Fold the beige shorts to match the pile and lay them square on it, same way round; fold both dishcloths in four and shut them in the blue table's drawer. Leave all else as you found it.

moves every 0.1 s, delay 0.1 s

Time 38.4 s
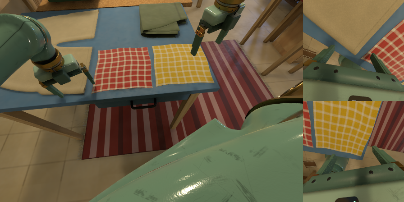C563 R551574339500600501586499552110e607493300 L429597310500600500586500552110e397554246 E469562

hold
R500499499 E504490
E513465
L500499499 E525434
E534411
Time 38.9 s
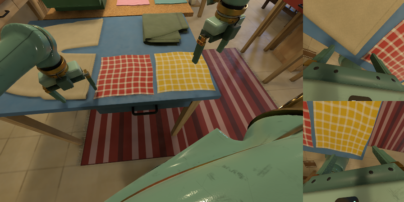C556 R556576334500600501588499547110e610496293 L433600311500600500588500548110e398557249 E472555

E535407
R500500500 E529425
hold
hold
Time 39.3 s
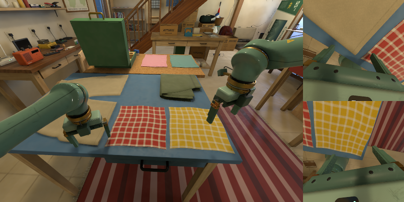C536 R569585323500600501594499535110e617504274 L444608316500600500593500536110e401565259 E479536

hold
hold
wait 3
R500498499 L501498499
R501492499e500492498 L501492499e498480499
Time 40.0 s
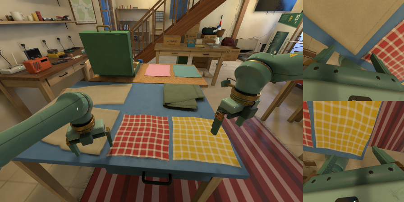C535 R570585322500600501594499535110e618505273 L445609316500600500594500535110e402566260 E480534

R501484498501500500500e500484497 L500483499e498463497
R500477498e503484497 L499475499501500500500e501458495
R500473498e506488498 L500473498e502459495
R501473500501501501500e508490496 L500474499e504462496
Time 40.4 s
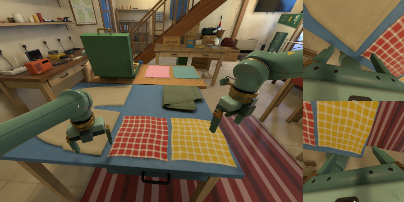C535 R569584325500600502594499534110e618505275 L444607320500600501594500535110e400555262 E480534

R502474499e506487494 L500478500e506469496
R502474496502500500500e504482492 L501480500e506474496
R501475496503500500500e504480491 L500481500e506476496
R501474496503500501500e504480491 L500481500e506476496
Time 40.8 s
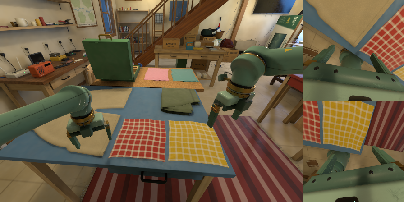C535 R568581329500600504594499534110e619507276 L442607324500600501594500535110e401551264 E480534

R502473495502500501500e504479491 L500482499e506476496
R502477496501500501500e503479493 L500485499e507478496
R500487498e501485497 L500492500e506486497
L500499500499500500500e503495499
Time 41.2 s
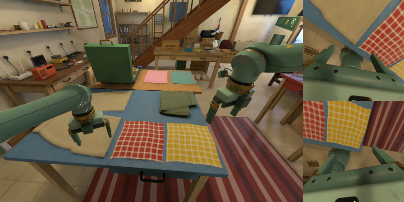C535 R567581331498600507594499534110e618508278 L441609328500600501594500535110e403552267 E480534

R500500500
R500499500501500500500
hold
hold
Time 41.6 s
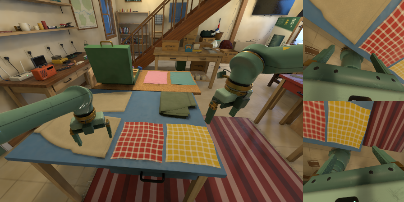C535 R567581331498600507594499534110e618509278 L441610328500600499594500535110e403552267 E480534

hold
B501501500
B503502499
B505503499
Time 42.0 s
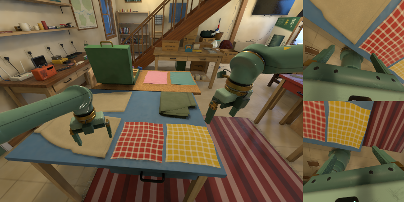C535 R567581331498600507594499534110e618509278 L441610328500600500594500535110e402552267 E480534

B506503499
B507504499
B508505498
B510506498
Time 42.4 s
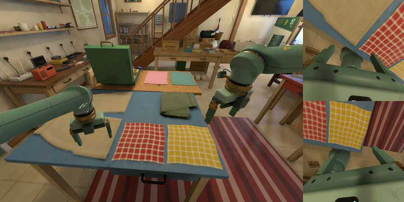C535 R567581331498600507594499534110e618509278 L441610328500600500594500535110e402552267 E480534

B512507498
B513508498
L500500500 B514509497
B515509497
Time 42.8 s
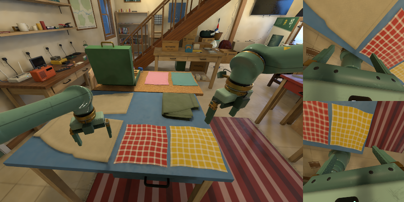C535 R567581331498600507594499534110e618509278 L441610328500600500594500535110e402552267 E480534

B516510497
B518511497
B519511496
B520512496
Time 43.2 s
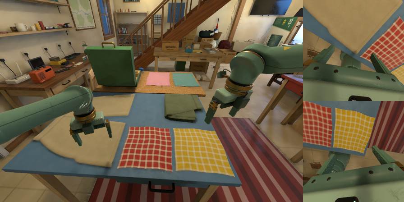C535 R567581331498600507594499534110e617509278 L441610329500600500594500535110e402552268 E480534

B521513496
B521513496
B522514496
B523514496
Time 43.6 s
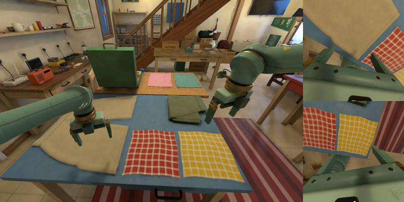C535 R567581331498600507594499534110e617509278 L441610328500600500594500535110e402552268 E480534

B524514495
B525515495
B525515495
B526516495
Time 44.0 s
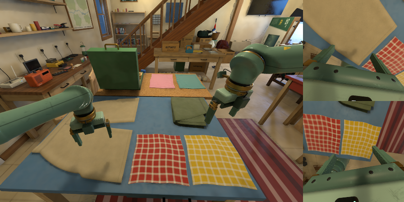C535 R567581331498600507594499534110e617509278 L441610328500600500594500535110e402552268 E480534

B527516495
B529516499
B532518502
B533518500
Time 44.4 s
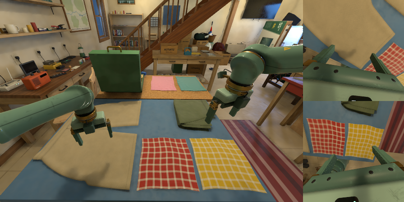C534 R570580334499600509594498534110e620511286 L443609332501600501594499535110e407554276 E480534

B529516495
B525516493
B524516492
B523515493
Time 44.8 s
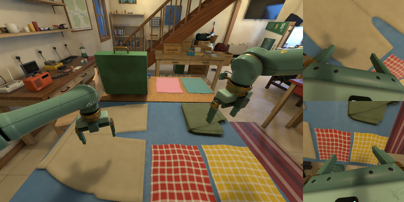C534 R572582336498600507595499532110e622512285 L445610333500600500594500535110e411554276 E480534

B524515494
L501502505500500500500 B525516494
B524516494
B524515495
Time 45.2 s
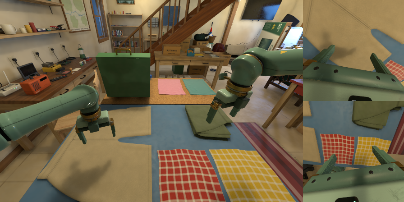C534 R572582336498600507595499532110e622512285 L445610333500600500594500535110e411554276 E480534

B524515495
B524514495
B526513492
B526512492
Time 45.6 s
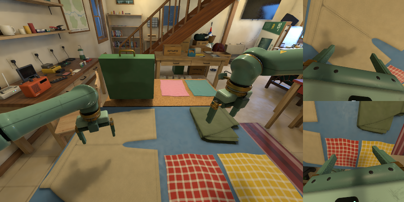C534 R569582337498600508594500534110e616512288 L443610334499600501594500535110e406555278 E480534

B523512495
B521513498
R496499503 L497502503 B519513498
L503500504 B517512497
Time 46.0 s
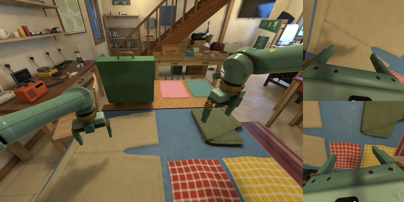C534 R565582337499600507594499534110e612510290 L438611334501600500594500535110e403556276 E480534

R501502505 B516511497
R498501505 B516510498
B515510498
R499500504 L500501505 B513509498
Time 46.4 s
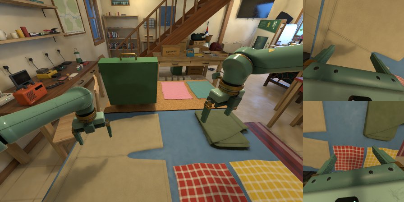C534 R565582337498600507594499534110e612510290 L438612334500600500594500535110e403557276 E480534

B512508498
B511507498
R499500504 B510506498
B509505498
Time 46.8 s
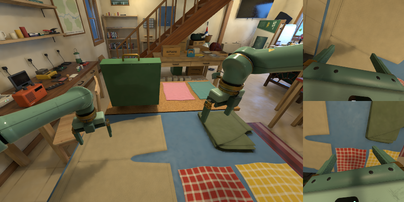C534 R565582337498600507594499534110e612510290 L438611334500600500594500535110e403557276 E480534

B508504498
B506504499
B504503499
hold
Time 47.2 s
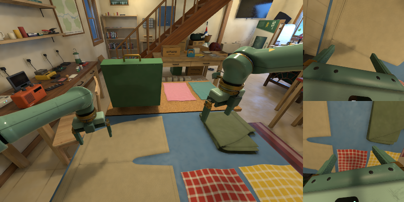C534 R565582337498600507594499534110e612510289 L438611334500600500594500535110e404556275 E480534

B501501500
hold
hold
hold
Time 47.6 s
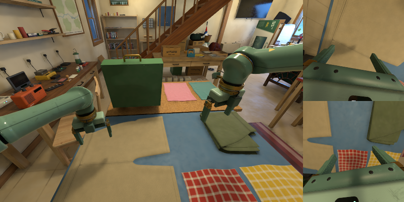C534 R565582338498600507594499534110e612510289 L438611334500600500594500535110e404557275 E480534

hold
L500502504
R497501504500501501500 L499502504
R495501504500504503500e514501480
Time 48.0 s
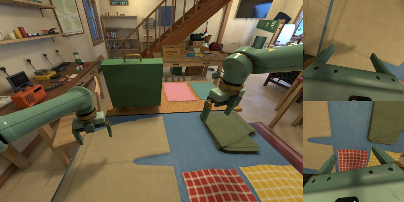C534 R565582338498600507594500534110e613511289 L438612334500600500594500535110e404557275 E480534

R493502505499507507500e515502479
R489502505499511510500e517506478
R485502506499514513500e519509478 L500502504
R482501508497517517500e521512477
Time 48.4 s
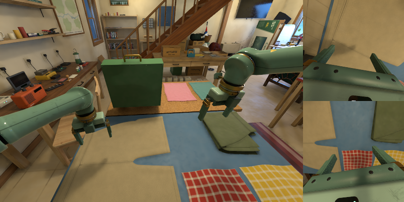C534 R561583338486599508597512521110e614513288 L438611334500600500594500535110e403556275 E480534

R480501510496521520500e521514478
R477502512493524523500e521517479
R474502514491527526500e520519480
R472501517487530528500e519521482
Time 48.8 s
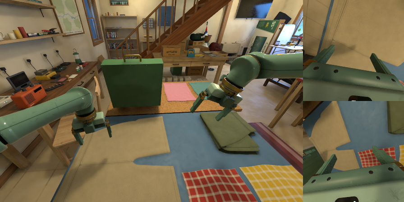C534 R553581342457590511589544488110e619520286 L438612334500600500594500535110e403557275 E480534

R472499522483533531500e517521484
R472496528480535535500e516524486
R473493534477536538500e514527489
R476489540473536541500e510526493
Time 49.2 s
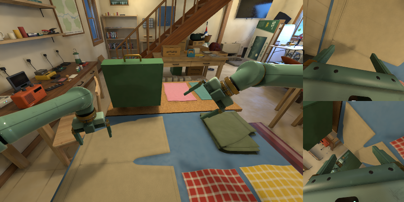C534 R542574351425562525538570440110e624531285 L438612334500600500594500535110e403557275 E480534

R483486546472535542500e506517495
R496497551470537538500e504507495
R508503553464537537500e503506496
R522513554453537548500e508525492
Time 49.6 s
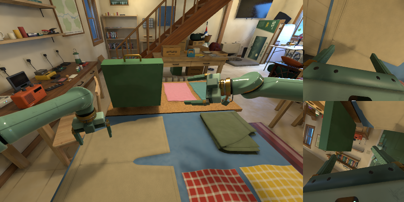C534 R541564367419527552459537417110e625537286 L438612334500600500594500535110e403557275 E480534

R536548552446541559500e509565485
R518583544442540563500
R482569544449534560500e483579509
R467552539454529551500e477545519
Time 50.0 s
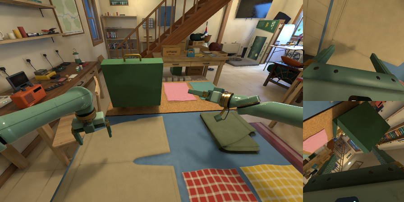C534 R553582382440515579438428467110e621567287 L438611334500600500594500535110e402556275 E480534

R465553525458525541500e479523519
R465537520467523531500e480510521
R466499526473522532500e481497524
R469481526474524535500e483490523
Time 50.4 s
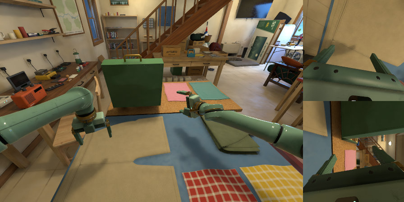C534 R537600393456532584491406532110e607577302 L438612334500600500594500535110e403557275 E480534

R474508512469524531500e486492517
R479531501467523526500e489495511
R482532497470523523500e491495509
R483526495474523520500e493493508
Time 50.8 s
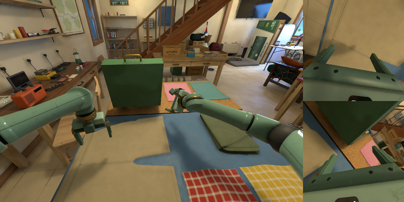C534 R527603397468552579548437561110e596577311 L438612334500600500594500535110e403557275 E480534

R484522494476523517500e493491508
R486517495478522514500e494490508
R487514495481522512500e495489507
R489512494484521510500e496489506
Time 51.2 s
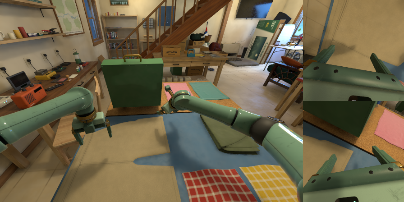C534 R521611393477569569577470556110e589575316 L438612334500600500594500535110e403557275 E480534

R490508494486520508500e498489505
R491507494488518506500e499489505
R492505496490516504500e501489504
R494504497492514503500e502489503
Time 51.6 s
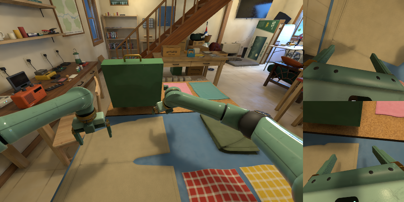C534 R517614389488581558595493530110e579572320 L438611334500600500594500535110e403557275 E480534

R494503497493512503500e504489502
R495502498494511502500e506490501
R496501499496508501500e508491500
R497502500497506501500e511492499
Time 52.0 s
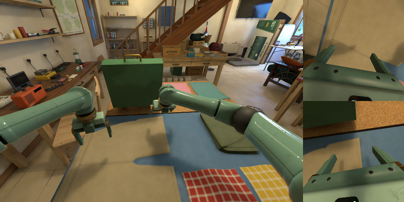C534 R515614386494586551599499513110e575570322 L438611334500600500594500535110e403557275 E480534

R497502501498504501500
hold
hold
hold
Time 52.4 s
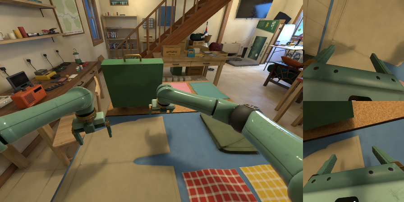C534 R514614385496587550600500508110e574570323 L438611334500600500594500535110e403557275 E480534

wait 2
R498503505
R498503506
R498503505
hold
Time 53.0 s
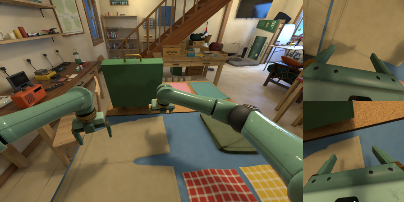C534 R514615386496587550600500508110e574570323 L438612334500600500594500535110e403557275 E480534

hold
R499505505500500500460 L493504510502501500460
R498508508500500500460 L485507516505503501460
R497510512500500500460 L477510522509505502460
R497512513500500500472 L472512526511507502476
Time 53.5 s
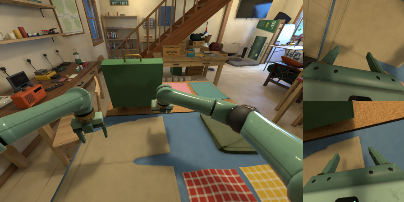C534 R514616388496586550600500508070e572571323 L434613338499600505595499532058e402559274 E480534

R497513513 L472513527512507502500
R497513514 L473513527513507502500
R497513514 L476513526513507502500
R497513514 L479514525512507503500
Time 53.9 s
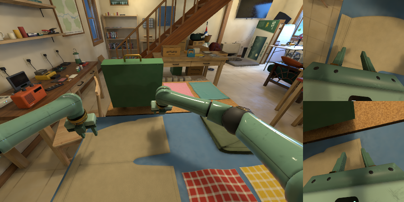C534 R513621392496587550600500508046e568572323 L422618347498597523598498521046e399565270 E480534

R496514514 L483516525512506503500
R496516516500501500500 L485517527512505502500
R496519518 L484522530511504502500
R496521520 L485526532510504502500
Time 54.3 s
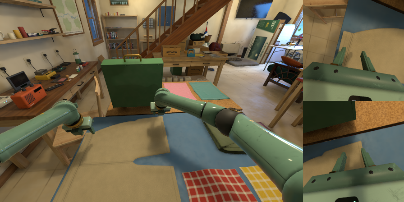C534 R512627397497587550600500507046e561574323 L415625356496592539599499512046e400570270 E480534

R497520518 L489525528508503502500
R499516516 L489521521506501502500
R501511512 L489514514504499501500
hold
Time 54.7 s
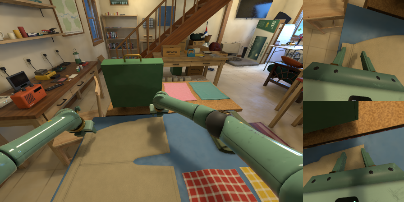C534 R511633401496587550600500508046e555576323 L412633364496587549600500507046e405575271 E480534

hold
R502504508
hold
R500504507
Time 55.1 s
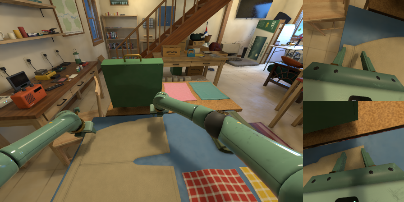C534 R512634402496586550600500508046e555576323 L411633364496587550600500508046e405575271 E480534

hold
L495504507
L494505508
hold
L495505508
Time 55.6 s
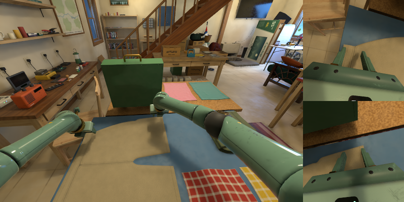C534 R512634402496586550600500508046e555576323 L411634365496587550600500508046e406575271 E480534

hold
hold
R501506509500501500500 L492506508
R501509511 L490509511499498501500
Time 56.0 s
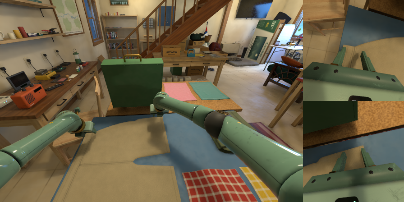C534 R512634402496586550600500508046e555576323 L411634365496586550600500508046e407575272 E480534

R502512513499502500500 L488512513
R505515514 L485515514
R506517513 L483518512499497500500
R508518513 L483519510499496501500
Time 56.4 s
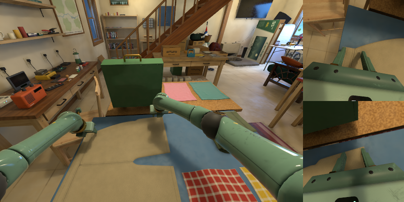C534 R511637403496586550600500508046e551577322 L411637367496586550600500507046e413576275 E480534

R509517513499503499500 L482517508
R509515512 L482515508499496501500
hold
hold
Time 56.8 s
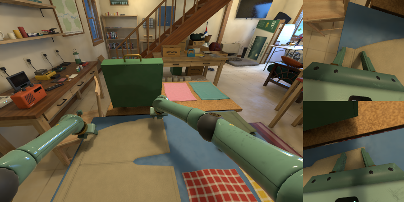C534 R511640404495586550600501508046e549578322 L410640368495586551600500509046e415577275 E480534

hold
hold
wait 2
R509510513
hold
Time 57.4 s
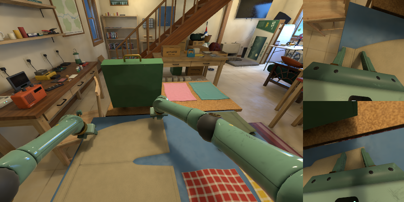C534 R511641404496586550600500508045e548578322 L410640368495586551600500509046e415577275 E480534

hold
hold
R508510513499503499497 L485511508498498501497
hold
R508510512499503499497
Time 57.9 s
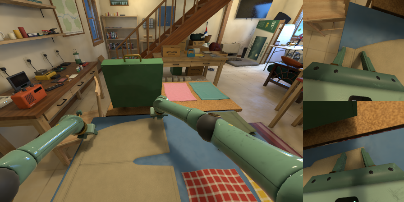C534 R512641404496586550600500508042e548578322 L410640368495586551600501509043e415577276 E480534

L485511509498497500497
R508510512499503499497
L486511509499498501497
R507510512499503499497
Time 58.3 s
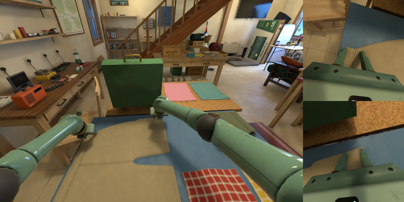C534 R512641404496586551600500507037e548578322 L409640368495586551600500509038e415577276 E480534

L487511509498498500497
R507510512499502499497 L487511509
L487511509498498501497
R507510512499502499497
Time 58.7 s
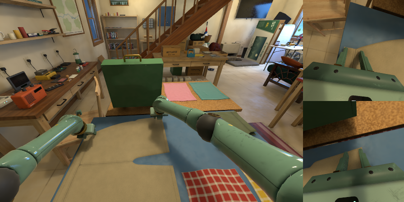C534 R512641404496586551600500507032e548578322 L409640368495586550600501509033e415577276 E480534

L487511509499497500497
R507510512499503499497
L486511509498498500497
R507510512498502499497
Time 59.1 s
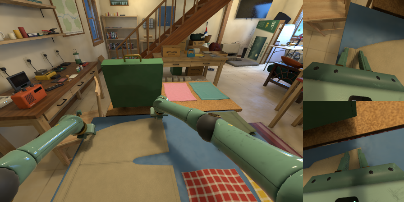C534 R512641404497586551600500507026e548578322 L409640368495586551600500509028e415577276 E480534

L487511509498498501497
R507510511499503499497
L487511509499498500497
R508510512499503499497
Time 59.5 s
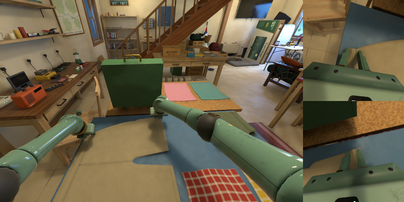C534 R512641404497586551600500507020e548578322 L409640368495586550600501509023e415577276 E480534

L487511509498498501497
R507510512499502499497
L487511509498498500497
R507510512499503499497
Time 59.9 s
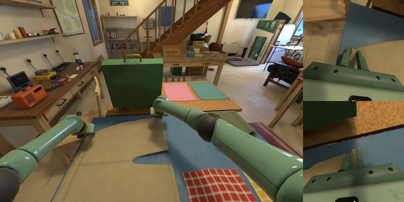C534 R512641404496586551600500507015e548578322 L409640368495586550600501509019e415577276 E480534

L486511509499497501497
R507510512499502499497
L486511509498498500497
R508510512498503499497
